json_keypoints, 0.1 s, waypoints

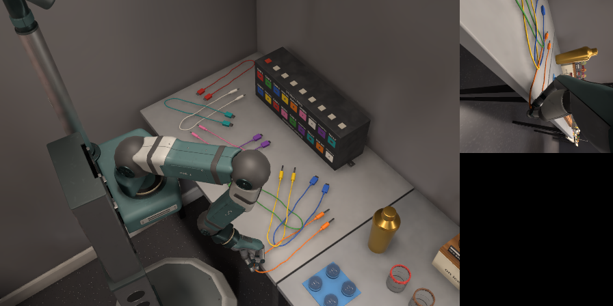R 279 -257 8, -12 -49 -87, 97 -24 0, 0, tips 15 39 126, 17 53 126, 7 44 66. Base. Camera -37 -884 1497, 24 57 -78, 89 -46 -6
{"arm": {"points": [293.3, -198.8, 112.0, 268.9, -254.7, 8.2, 288.4, -259.4, 8.1], "thumb": [15.5, 39.2, 125.7], "index": [17.1, 52.6, 126.0], "middle": [6.6, 43.5, 66.1]}, "base": [0.0, 0.0, 0.000]}

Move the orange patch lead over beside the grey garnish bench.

{"arm": {"points": [314.5, -200.2, 160.0, 285.4, -254.9, 56.7, 305.1, -258.0, 54.8], "thumb": [16.3, 52.1, 121.5], "index": [18.3, 42.0, 122.4], "middle": [6.6, 44.5, 63.2]}}
